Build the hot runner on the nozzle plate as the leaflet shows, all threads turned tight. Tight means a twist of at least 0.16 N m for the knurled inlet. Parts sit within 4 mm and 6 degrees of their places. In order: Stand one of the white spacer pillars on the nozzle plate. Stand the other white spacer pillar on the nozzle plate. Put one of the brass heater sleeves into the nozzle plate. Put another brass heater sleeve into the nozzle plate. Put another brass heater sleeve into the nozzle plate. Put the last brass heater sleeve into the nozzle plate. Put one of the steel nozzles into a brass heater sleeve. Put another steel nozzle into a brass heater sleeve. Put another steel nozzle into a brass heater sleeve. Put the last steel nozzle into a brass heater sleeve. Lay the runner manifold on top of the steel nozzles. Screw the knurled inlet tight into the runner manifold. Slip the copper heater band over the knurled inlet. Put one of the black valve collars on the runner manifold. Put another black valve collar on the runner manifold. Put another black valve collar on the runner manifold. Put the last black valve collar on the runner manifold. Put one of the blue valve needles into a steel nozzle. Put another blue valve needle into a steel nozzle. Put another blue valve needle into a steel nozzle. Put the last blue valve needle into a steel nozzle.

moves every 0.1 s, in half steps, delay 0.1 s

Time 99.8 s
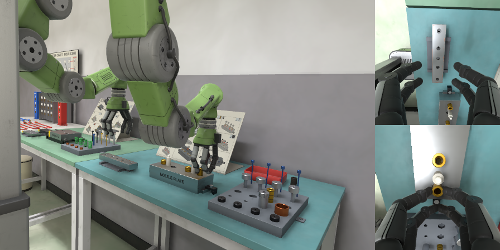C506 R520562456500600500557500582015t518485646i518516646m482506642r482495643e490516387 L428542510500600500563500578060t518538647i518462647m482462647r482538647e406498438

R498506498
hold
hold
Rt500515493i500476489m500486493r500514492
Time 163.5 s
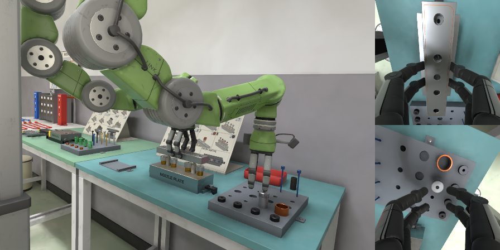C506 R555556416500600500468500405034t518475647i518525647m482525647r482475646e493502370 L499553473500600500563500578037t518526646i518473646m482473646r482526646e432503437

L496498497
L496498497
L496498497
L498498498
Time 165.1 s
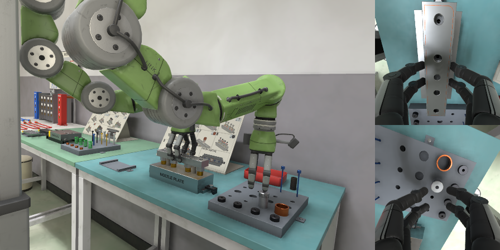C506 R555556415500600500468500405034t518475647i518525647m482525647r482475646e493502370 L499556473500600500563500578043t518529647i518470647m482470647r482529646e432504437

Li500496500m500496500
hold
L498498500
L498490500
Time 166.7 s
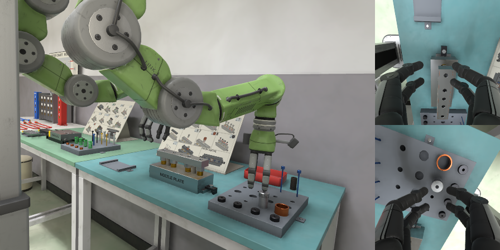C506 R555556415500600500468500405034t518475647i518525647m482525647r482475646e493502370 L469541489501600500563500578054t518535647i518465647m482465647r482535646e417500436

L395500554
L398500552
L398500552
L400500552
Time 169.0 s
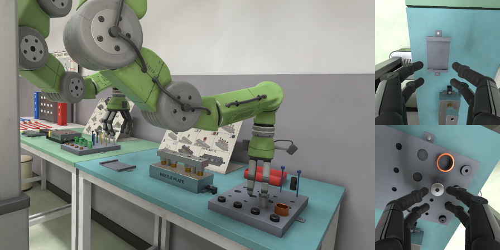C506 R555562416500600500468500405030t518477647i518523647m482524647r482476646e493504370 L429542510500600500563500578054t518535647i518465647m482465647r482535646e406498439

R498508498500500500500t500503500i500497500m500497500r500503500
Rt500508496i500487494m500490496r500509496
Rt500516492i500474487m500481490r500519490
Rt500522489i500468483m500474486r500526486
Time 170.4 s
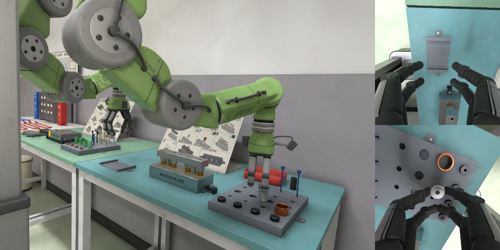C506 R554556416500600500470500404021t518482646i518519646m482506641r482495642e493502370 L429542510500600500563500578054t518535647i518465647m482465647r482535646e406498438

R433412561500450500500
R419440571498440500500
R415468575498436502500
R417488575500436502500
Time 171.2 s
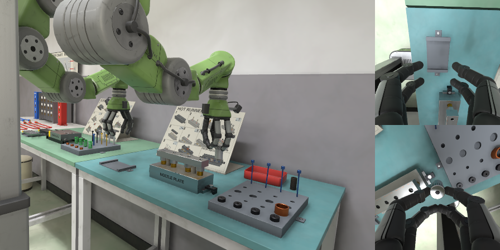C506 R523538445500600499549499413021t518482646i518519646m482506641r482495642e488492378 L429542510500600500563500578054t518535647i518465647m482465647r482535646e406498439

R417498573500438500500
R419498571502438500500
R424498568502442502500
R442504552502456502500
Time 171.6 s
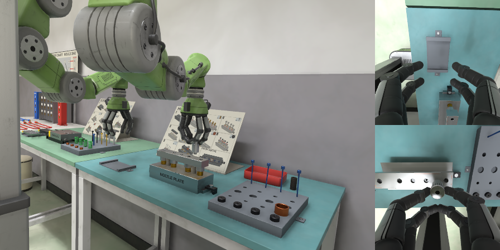C506 R506538460501600499582499443021t518482646i518519646m482506641r482495642e485490388 L429542510500600500563500578054t518535647i518465647m482465647r482535646e406498438

R463510531502472500500
R482508514502486500500
hold
R501498496 L501498496
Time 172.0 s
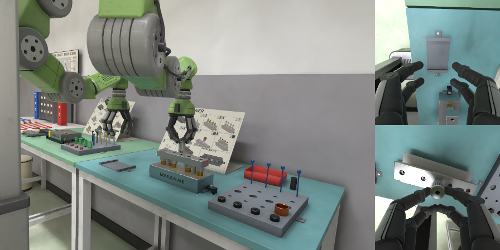C506 R497539469501600499593499464021t518482646i518519646m482506641r482495642e483489394 L428542510500600500563500578054t518535647i518465647m482465647r482535646e406498438

hold
hold
hold
R500500498502500500500
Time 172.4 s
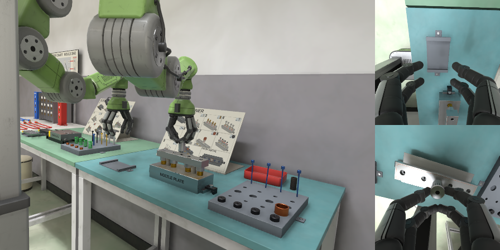C506 R497539469500600500593499464021t518482646i518519646m482506641r482495642e483489394 L429542510500600500563500578054t518535647i518465647m482465647r482535646e406498438

R500504498
R500508498
R500508498502500500500
R500506498
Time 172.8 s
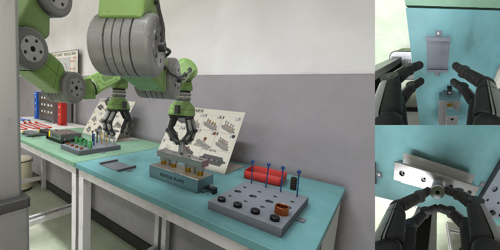C506 R497541469500600500593500464021t518482646i518519646m482506641r482495642e483490394 L429542510500600500563500578054t518535647i518465647m482465647r482535646e406498438

hold
hold
R496500499500526500500
R492500503498558500500
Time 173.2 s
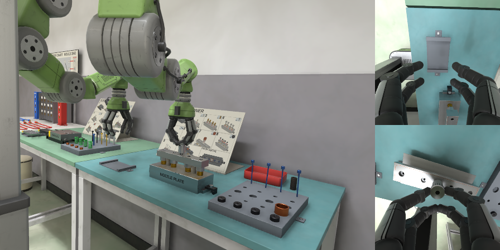C506 R497542469500600501593500462021t518482646i518519646m482506641r482495642e483490393 L429542510500600500563500578054t518535647i518465647m482465647r482535646e406498438

R489500507498586500500e498504514
R488500510500606500500e498506514
R492500513502616500500
R494500515502618502500
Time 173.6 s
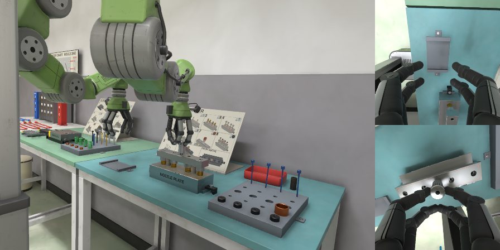C506 R495542471500600500549500413021t518482646i518519646m482506641r482495642e483491395 L429542510500600500563500578054t518535647i518465647m482465647r482535646e406498439

R498500516500618500500
R502500516500618500500
R506500515500618500500
R508500513502620500500
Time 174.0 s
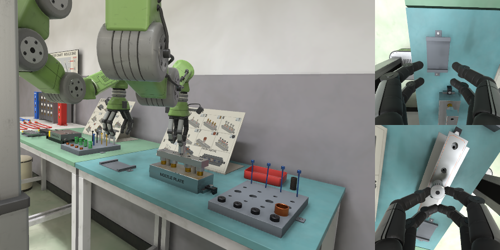C506 R495542475500600500465500406021t518482646i518519646m482506641r482495642e483494400 L429542510500600500563500578054t518535647i518465647m482465647r482535646e406498439

R513500510502618500500
R515500506500618500500
R516500504500618502500
R518500501502618500500
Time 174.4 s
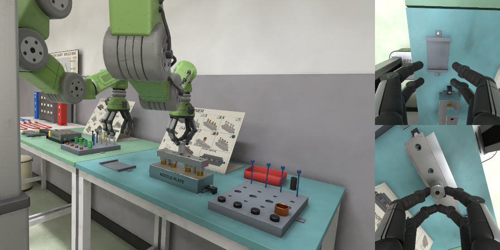C506 R497542477500600500406500467021t518482646i518519646m482506641r482495642e484497403 L429542510500600500563500578054t518535647i518465647m482465647r482535646e406498439

R517500496502618500500
R515500492500618500500
R516500488500620500500
R512500486500620500500
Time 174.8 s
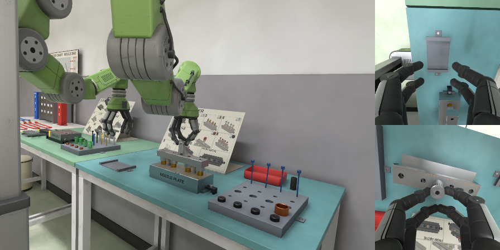C506 R501542477500600500414500551021t518482646i518519646m482506641r482495642e486500404 L429542510500600500563500578054t518535647i518465647m482465647r482535646e406498439

R508500483500618500500
R507500481500618500500
R503500480502618500500e499512490
R499500480500618500500t501523490i499466484e498502484 Le502502502
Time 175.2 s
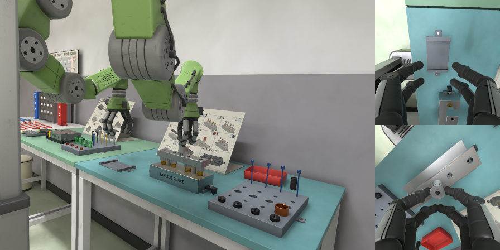C506 R503542474500600500484500599021t518482646i518519646m482506641r482495642e487504403 L429542510500600500563500578054t518535647i518465647m482465647r482535646e406498439

R495500481500618500500i499467484 Le500494500
R492500483500616500500i499466484
R490500486500600500500i499466484
R489500490500580500500i499466484
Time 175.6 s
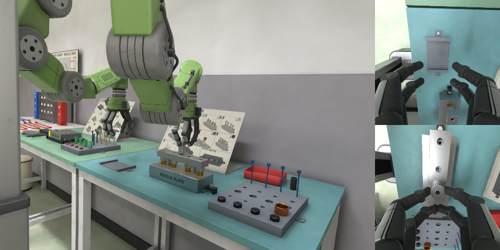C506 R502542470500600500563500578021t518482646i518519646m482506641r482495642e486506400 L429542510500600500563500578054t518535647i518465647m482465647r482535646e406497438

R493500493500554500500i499466484
R495500495500530500500i499466484
R496500497500514500500i499466483
hold
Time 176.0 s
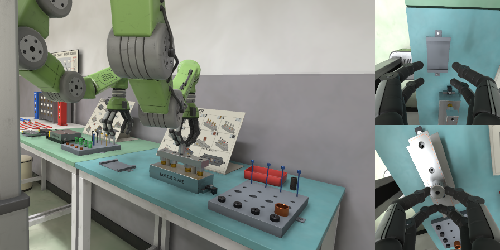C506 R501542469500600500586500551021t518482646i518519647m482506641r482495642e486507399 L429542510500600500563500578054t518535647i518465647m482465647r482535646e406497438

hold
Rt500518493i499474489m500487494r500513494
Rt500506498i500490497m500495498r500505498
Rt500499500i500501500m500501500r500499500
Rt500499500
Rt500499500i500501500m500501500r500498500
Rt500498500i500501500m500502500r500498500
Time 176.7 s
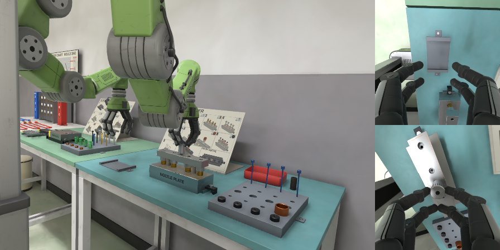C506 R501542469500600500586500550026t518480647i518522647m482508642r482493642e486507399 L429542510500600500563500578054t518535647i518465647m482465647r482535646e406497438

R500498498t500494500i500505500m500508501r500492501
R502498498500494500500i500505500m500512503r500487503
R506498501500464500500t500498500i500503500m500512503r500487503
R510498503500430500500i500500499m500509503r500490503
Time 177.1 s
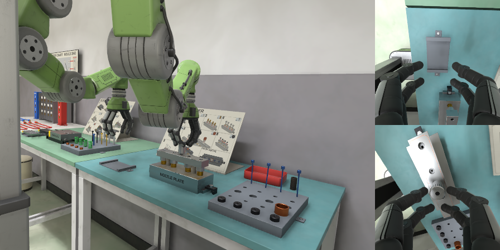C506 R501542470500600500584500554035t518475647i518526647m482516644r482484644e486507399 L429542510500600500563500578054t518535647i518465647m482465647r482535646e406497438

R509500507500404500500i500499500m500506502
R508500511500390500500m500504501r500497501
R506498513500384500500r500498500
R504498515500384500500
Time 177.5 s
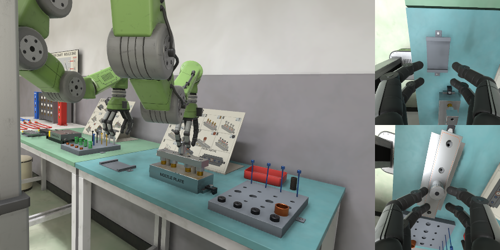C506 R503542472500600499527501596034t518475647i518525647m482524646r482476646e487505401 L429542510500600500563500578054t518535647i518465647m482465647r482535646e406497438

R498498514502384500500r500499500
R494498513502384500500
R490498513500382500500
R488498510500382500500
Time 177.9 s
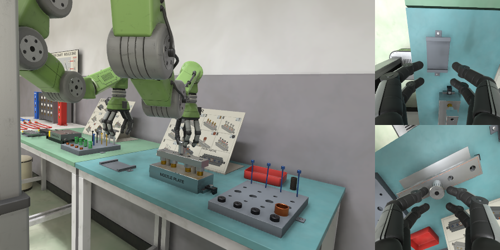C506 R502542476500600500445500583034t518475647i518525647m482525647r482475646e487501403 L429542510500600500563500578054t518535647i518465647m482465647r482535646e406497438

R485498506500384500500
R483498504500384500500
R484498500502384500500
R482498497502384500500
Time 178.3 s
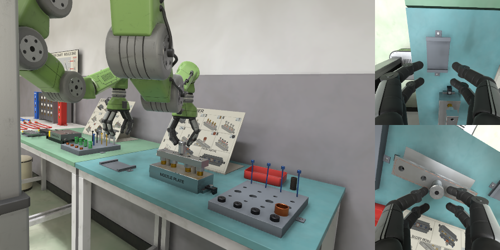C506 R499542478500600500401500512034t518475647i518525647m482525647r482475646e486498404 L429542510500600500563500578054t518535647i518465647m482465647r482535646e406497438

R483500492500384500500
R483498490500384500500
R488498486500384500500
R490498482500384500500
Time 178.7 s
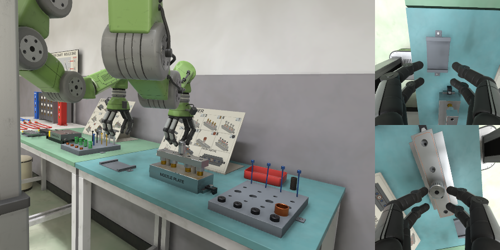C506 R495542477500600500426500432034t518475647i518525647m482525647r482475646e484496402 L429542510500600500563500578054t518535647i518465647m482465647r482535646e406497438

R493500481500384500500
R495500479500384500500
R499498480500382500500
R503498480500382500500
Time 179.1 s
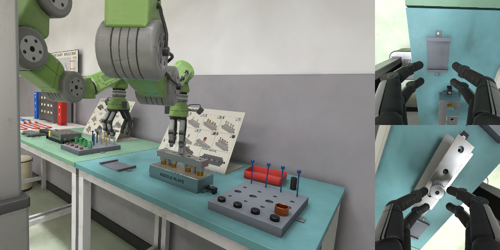C506 R494542473500600500503500400034t518475647i518525647m482525647r482475646e483494398 L429542510500600500563500578054t518535647i518465647m482465647r482535646e406497438

R507498481500384500500
R510498483500384500500
R514498486500384500500
R516500488500386500500t500503500i500496500m500497500r500502500
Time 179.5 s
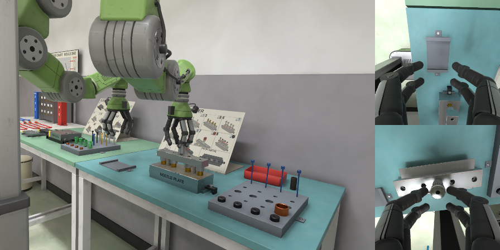C506 R496542470500600500578500437034t518475647i518525647m482525647r482475646e483491395 L429542510500600500563500578054t518535647i518465647m482465647r482535646e406497438

R515500492500394500500t500508500i500491500m500492500r500508500
R513500494500412500500t500502500i500496499m500497500r500503500
R508498497500448500500t500508497i500487495m500487496r500513496
R503498496500480500500t500516493i500476489m500478490r500522490
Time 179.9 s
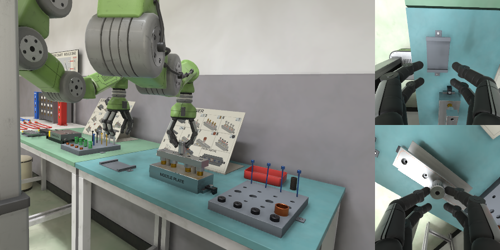C506 R499542469500600500600500502026t518479647i518521647m482520646r482480646e484488393 L429542510500600500563500578054t518535647i518465647m482465647r482535646e406497438

Rt500522490i500469484m500472485r500528486
Rt500520491i500470485m500481490r500519490
Rt500522491i500468485m500484493r500516493e502466502
hold
Rm500484492
Re502466502
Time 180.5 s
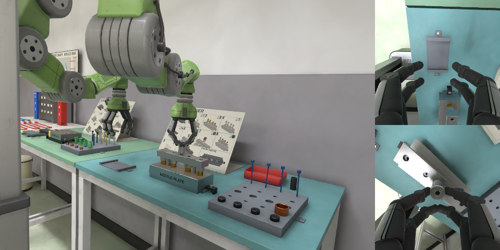C506 R499542469500600500600500506021t518482646i518519646m482505642r482495641e484487393 L429542510500600500563500578054t518535647i518465647m482465647r482535646e406497438

Re502466502
Re502466502
Re502466502
hold
R500496498
hold
R501496496
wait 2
R496498497500528500500
R490498499500558500500
R486498500502586500500
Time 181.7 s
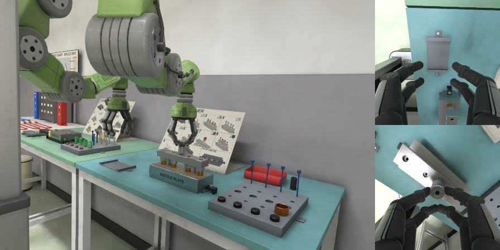C506 R499542469500600500600500499021t518482646i518519646m482505642r482495641e484487393 L429542510500600500563500578054t518535647i518465647m482465647r482535646e406497438

R485498504502606500500
R485498508500616500500
R486498510500618500500
R490498513500618500500
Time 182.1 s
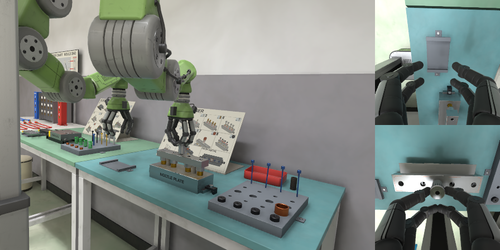C506 R496542470500600500574500432021t518482646i518519646m482505642r482495641e483491395 L429542510500600500563500578054t518535647i518465647m482465647r482535646e406497438

R494498513500620500500
R498498514500618500500
R502498514500618500500
R506498513500618500500
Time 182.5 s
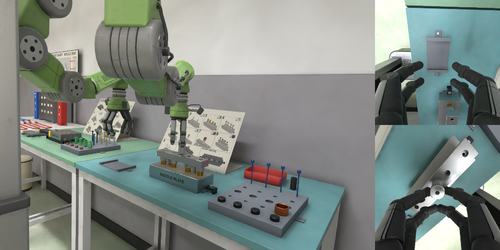C506 R494542473500600500496500400021t518482646i518519646m482505642r482495641e483494398 L429542510500600500563500578054t518535647i518465647m482465647r482535646e406497438

R510498512500618498500
R513498510500618498500
R515498506502620500500
R518498503502618500500
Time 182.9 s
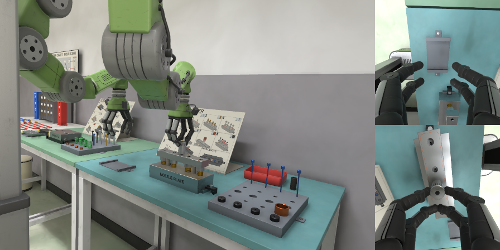C506 R496543477500600500421500439021t518482646i518519646m482505642r482495641e484497402 L429542510500600500563500578054t518535647i518465647m482465647r482535646e406497438

R518498499500618500500
R519498495500620500500
R517498492500620500500
R516498488500618500500
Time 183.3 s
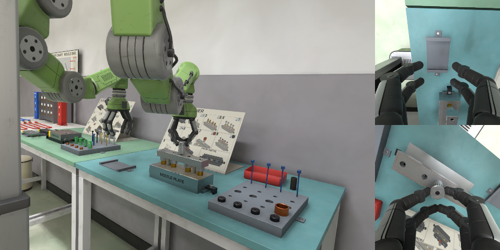C506 R500543478500600500402500522021t518482646i518519646m482505642r482495641e486500404 L429542510500600500563500578054t518535647i518465647m482465647r482535646e406497438

R512498484500616500500
R511498481500618500500
R507498481500618500500
R503498478500618500500
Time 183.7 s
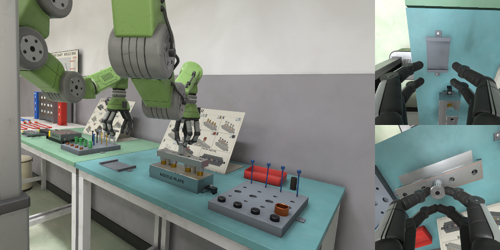C506 R503543475500600500454500589021t518482646i518519646m482505642r482495641e487503403 L429542510500600500563500578054t518535647i518465647m482465647r482535646e406497438

R499498478500618500500e499508490
R495498479500618500500
R493498481500614500500
R490498484500598500500
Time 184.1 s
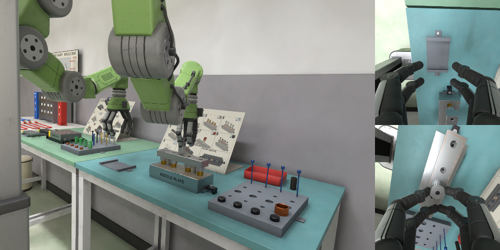C506 R503543471500600500539500592021t518482646i518519646m482505642r482495641e486506400 L429542510500600500563500578054t518535647i518465647m482465647r482535646e406497438

R492498489500578500500
R493498491500550500500
R497498493500528500500
R499498496500514502500
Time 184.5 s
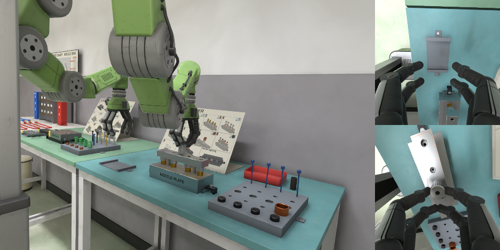C506 R501543469500600500583500556021t518482646i518519646m482505642r482495641e486508399 L429542510500600500563500578054t518535647i518465647m482465647r482535646e406497438

Re501492496
R501498496502500500500
hold
hold
